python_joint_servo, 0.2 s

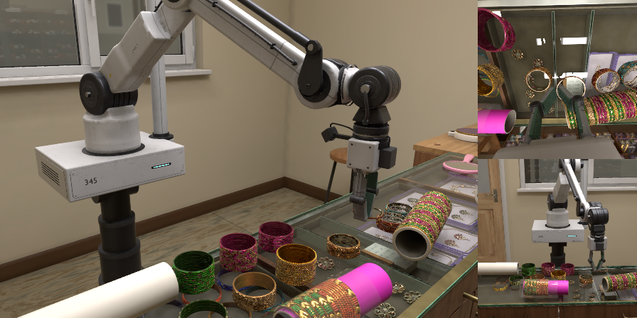R joints -11 52 119 0 90 3, 829 159 930, 0 0 -100, -14 99 0, 6. Torso joints 334. Camera 1201 -490 1252, -72 63 -28, 66 75 0
arm.servo_j([-0.196, 0.913, 2.085, 0.004, 1.567, 0.055])
arm.gripper.move(0.006)
torso.move(0.334)

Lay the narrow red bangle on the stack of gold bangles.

arm.servo_j([-0.130, 0.903, 2.122, -0.002, 1.572, -0.011])
arm.gripper.move(0.000)
